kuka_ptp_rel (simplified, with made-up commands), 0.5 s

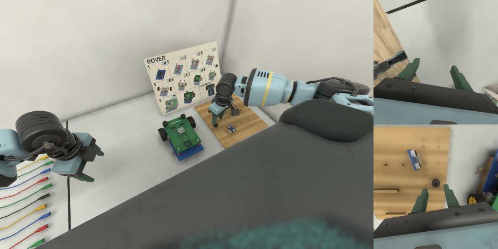R joints 74 60 -73 97 72 -78 23, 460 -374 817, -1 0 -100, -23 97 0, 39. L joints 102 40 -96 113 -99 82 135, 432 163 911, 1 0 -100, 88 -47 1, 78. Torso joints 462. Base. Camera 143 -34 1370, 52 -27 -81, -46 -89 0

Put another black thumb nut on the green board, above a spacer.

R: PTP_REL {A1 -1.52, A2 -1.09, A3 -0.43, A4 -1.86, A5 -1.12, A6 1.87, A7 -0.47}
L: PTP_REL {A1 0.00, A2 -0.03, A3 0.00, A4 -0.05, A5 0.01, A6 0.01, A7 -0.02}
